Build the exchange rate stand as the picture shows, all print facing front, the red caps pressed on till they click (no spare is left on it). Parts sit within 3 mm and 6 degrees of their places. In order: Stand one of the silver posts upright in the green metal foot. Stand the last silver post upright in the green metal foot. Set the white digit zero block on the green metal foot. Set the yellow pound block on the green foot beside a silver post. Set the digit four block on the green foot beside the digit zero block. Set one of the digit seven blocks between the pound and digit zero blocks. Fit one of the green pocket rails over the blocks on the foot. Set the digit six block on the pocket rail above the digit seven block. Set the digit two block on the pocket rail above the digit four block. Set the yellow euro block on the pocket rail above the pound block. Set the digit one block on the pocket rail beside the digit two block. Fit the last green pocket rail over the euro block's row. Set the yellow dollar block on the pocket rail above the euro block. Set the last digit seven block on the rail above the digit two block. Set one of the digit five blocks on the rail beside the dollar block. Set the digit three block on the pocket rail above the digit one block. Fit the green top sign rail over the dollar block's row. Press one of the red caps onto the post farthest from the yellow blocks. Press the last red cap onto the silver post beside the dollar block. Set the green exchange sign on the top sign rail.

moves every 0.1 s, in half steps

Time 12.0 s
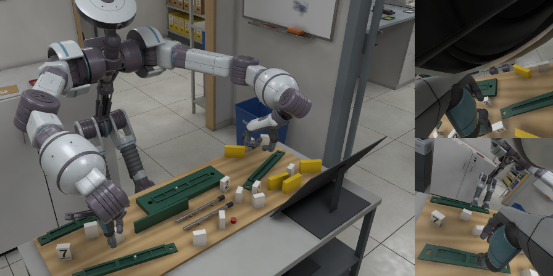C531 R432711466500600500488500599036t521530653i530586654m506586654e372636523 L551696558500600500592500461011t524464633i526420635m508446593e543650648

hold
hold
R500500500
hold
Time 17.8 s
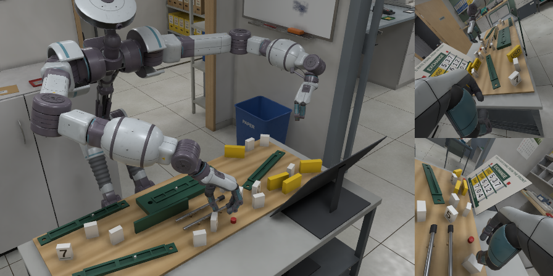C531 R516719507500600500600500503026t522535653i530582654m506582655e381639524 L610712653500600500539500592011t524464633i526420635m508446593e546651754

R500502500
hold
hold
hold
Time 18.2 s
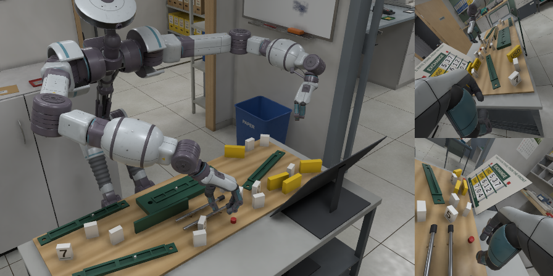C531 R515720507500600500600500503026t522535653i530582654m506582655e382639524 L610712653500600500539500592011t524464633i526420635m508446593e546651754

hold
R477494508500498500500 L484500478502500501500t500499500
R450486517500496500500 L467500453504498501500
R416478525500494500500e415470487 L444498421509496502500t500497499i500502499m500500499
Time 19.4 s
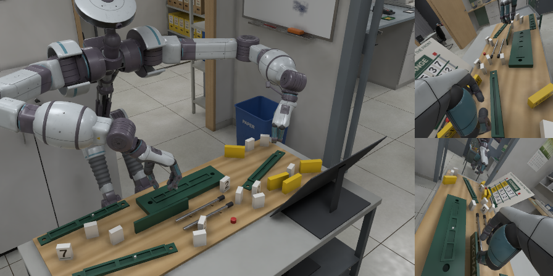C531 R461707526501600499598499518026t522535653i530582654m506581655e328630524 L573712604490598515521487597007t524461633i527422635m508446593e554652730

R374476541503490502500e376506532 L409500397501472506500
R373482543503488502500e377518538 L406508405501468506500
R378472539502488501500e379514545 L407498403498464503500
R381482539502490504500e390522547 L401510409495460504500
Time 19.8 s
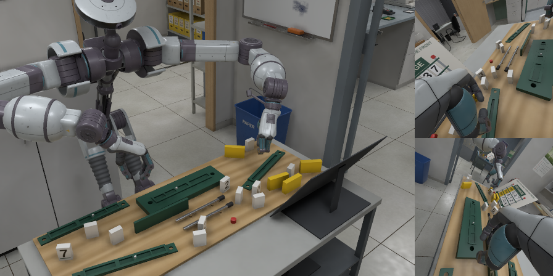C531 R436702534501600499597500525026t522535653i530582654m506581655e303632532 L553712584483598513499487599008t524462633i527422635m508446593e556652718

R392484534503492502500e399524549 L400512410492458501500
R417488528502492501500e421520543 L400514413490454497500
R441492519e446514532 L400518413488452493500
R470496510e474506518 L399524412486452489500
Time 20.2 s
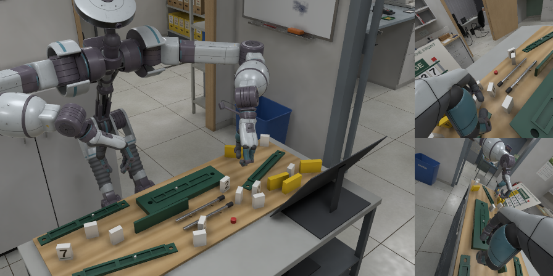C531 R420700540501600500596500529026t522535653i530582654m506581655e286636541 L533715566483599501467493594008t524462633i527422635m508446593e557652706

R490500503 L399528412485454486500
L401530409486456482500
L404532408486460479500
R498500499 L408532409488468476500
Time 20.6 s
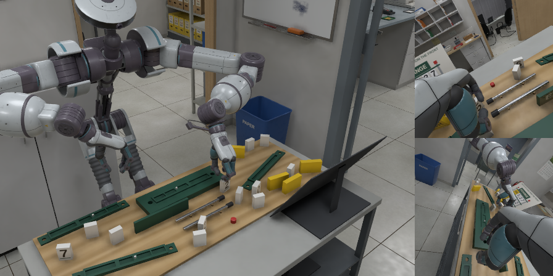C531 R420700540500600500596500529026t522535653i530582654m506581655e285636542 L513721547496599488441507581008t524462633i527422635m508446593e555659682

L417534413491474476500e456538355
L430540420494480478500e451532366
L443548433496484479500e451532389
L467554458
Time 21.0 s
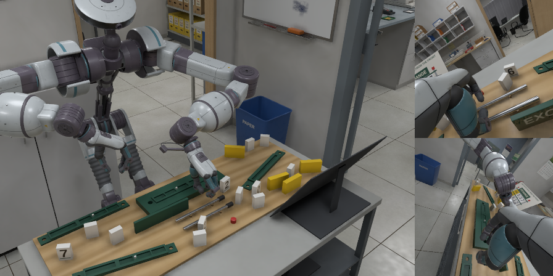C531 R420700540500600500596500529026t522535653i530582654m506581655e285636542 L500729532511598485433519572008t524462633i527422635m508446593e545666656

L488552483
L503538500
L503518502
hold
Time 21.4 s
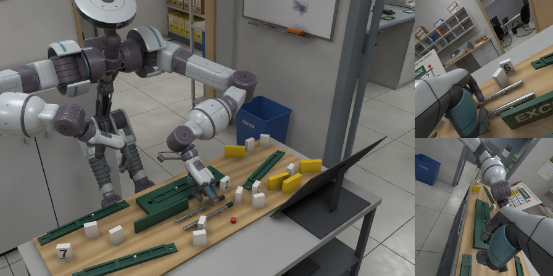C531 R420700540500600500596500529026t522535653i530582654m506581655e285636542 L500735531512598485433519572008t524462633i527422635m508446593e543671652

hold
hold
hold
hold
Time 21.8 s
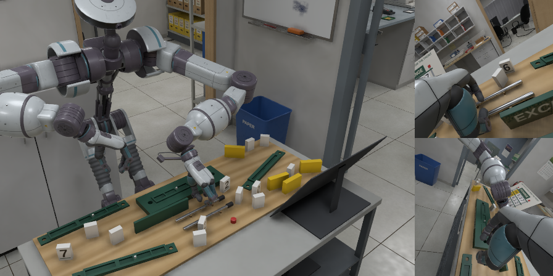C531 R420700540500600500596500529026t522535653i530582654m506581655e285636542 L500735531512598485433519572008t524462633i527422635m508446593e543671652

hold
hold
L494516505
L490530510e497512500
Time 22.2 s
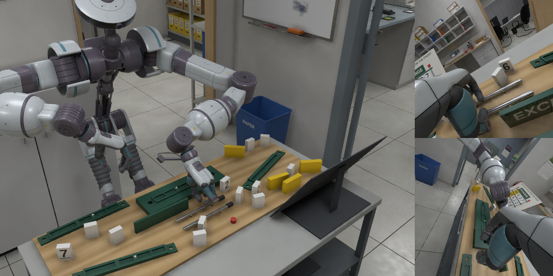C531 R420700540500600500596500529026t522535653i530582654m506581655e285636542 L500736531512598485433519572008t524462633i527422635m508446593e543672653

L491540508e496516499
L498534503t500497500i500501500e496514499
L500528500t500494500i500505500
L500516500
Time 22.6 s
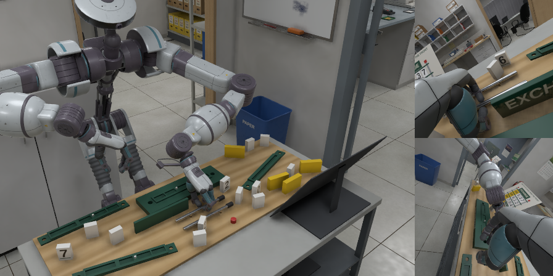C531 R420700540500600500596500529026t522535653i530582654m506581655e285636542 L498743533512598485433519572005t524459633i526423635m508446593e542675653

L501504498i501505500
Lt500498500i500499500
L504502498t500498500
L502502497t500497500
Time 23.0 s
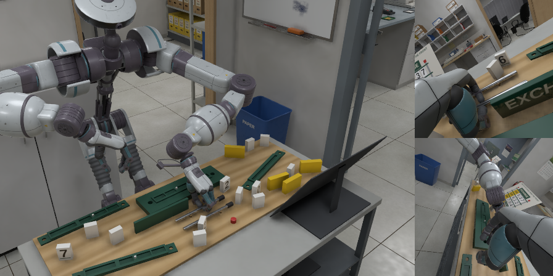C531 R420700540500600500596500529026t522535653i530582654m506581655e285636542 L499743532512598485433519572000t524456633i527425635m508445593e542675653

L502500497t500497500
L501500498t500501500
Lt500498499i500503499m500500499
L501498498t501495497i501506497m500501496
L501494498t501493496i501508496
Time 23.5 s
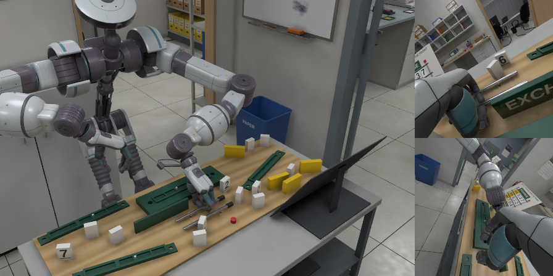C531 R420700540500600500596500529026t522535653i530582654m506581655e285636542 L499743532512598485433519572000t524455633i527427634m508446591e542675653

L501488498i501506497m500500496
L500470500t501493497i501505498m500500496
L499450502m500500496e507472500
L500428507498498503500m500500496e514462508
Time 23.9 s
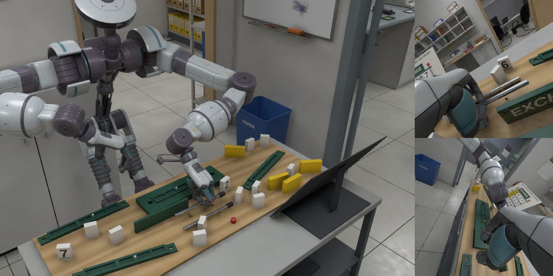C531 R420700540500600500596500529026t522535653i530582654m506581655e285636542 L499736532512598485433520572000t524454632i527428634m509446585e543673653

L504416518494496511500i501506498m500500496e521464526
L511410548486490529500t501493497m500500496e537478575
L520406577475484546500e548492626
L527416605467480555500i501507497m500499497e550506667
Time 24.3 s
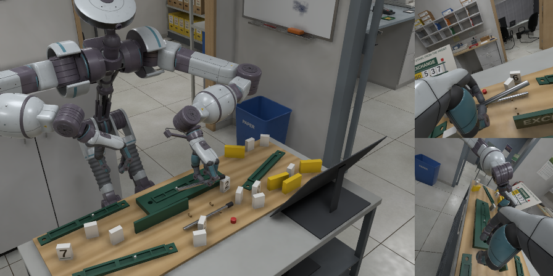C531 R420700539500600500596500529026t522535653i530582654m506581655e285637542 L500718542492596472424512564000t524454632i527428635m509446581e549668666

L527432615463480557500e540514687
L525450614458480556500e524518695
L522464604455480554500e507520695
L517478590453480550500e493524680
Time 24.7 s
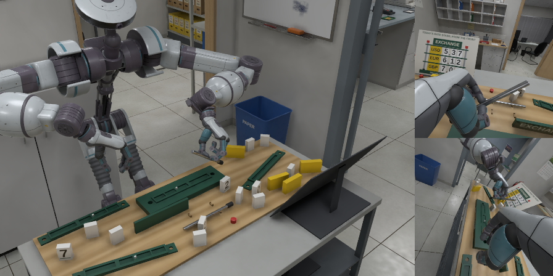C531 R420700540500600500596500529026t522535653i530582654m506581655e285636542 L504707563466575444413499550000t524454632i527428635m509445579e555671704

L514488575450482547500e480528660
L508500553449482542500e476530622
L502504537450482537500e474534588
L499518522460486530500
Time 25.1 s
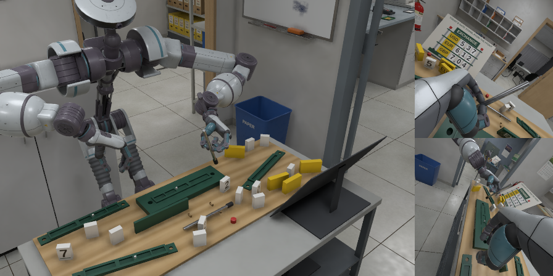C531 R420700540500600500596500529026t522535653i530582654m506581655e285636542 L505704571459545421410491542000t524454632i527428635m509445579e551676729

L499538512473492520500
L498538503486496509500e481548518
L499526502
hold
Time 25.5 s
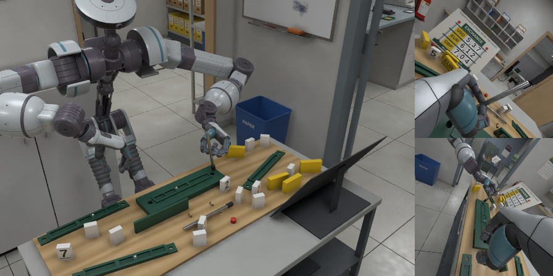C531 R420700540500600500596500529026t522535653i530582654m506581655e285636542 L505710573459532415409488539000t524454632i527428635m509445579e547684734

hold
L500500500499500502500
hold
L500502500500500500500
